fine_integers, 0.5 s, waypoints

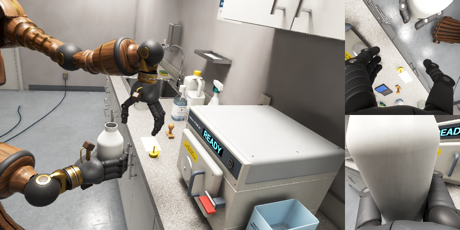R 747 109 184, 24 97 -2, 97 -24 0, 19, tips 0 -23 142, 23 14 144, 0 14 144, -23 14 144. L 754 201 262, -1 -6 -100, -99 -14 2, 97, tips 0 58 145, 23 -57 146, 0 -57 147, -23 -56 146. Camera 1109 -408 626, -34 84 -41, 89 43 14
74705,10856,18359,-13997,-10943,-13784,1932,0,-2319,14195,2303,1368,14351,0,1382,14355,-2303,1377,14386,75399,20143,26188,23331,-20171,508,9745,0,5823,14495,2303,-5689,14642,0,-5692,14666,-2303,-5645,14637

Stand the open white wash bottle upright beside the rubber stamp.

74766,11017,18433,-13996,-10985,-13754,474,0,66,13238,2303,393,14072,0,495,14075,-2303,546,14163,74540,9838,27490,19399,-24710,36,9817,0,5863,14488,2303,-5714,14625,0,-5730,14661,-2303,-5682,14632
